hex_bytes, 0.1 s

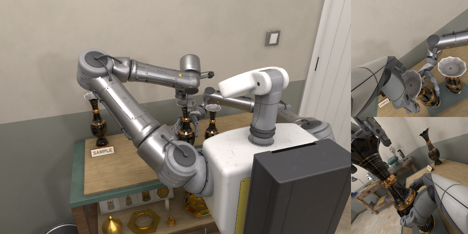R 33 671 1051, -7 37 -93, -100 0 7, 74, tips 11 5 134, 27 93 136, 7 98 135, -11 46 60. L 35 514 1046, 2 100 -1, 28 -1 -96, 61, tips 10 1 134, 16 -104 135, 7 -47 80, -11 -43 71. Base. Camera 1593, -1 48 88, 100 3 0

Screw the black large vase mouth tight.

7FD7FD7FD8008008006D180080080080080080080080080080080080080080080080780268E7D38037EC80080080C801800800800800800800800800800
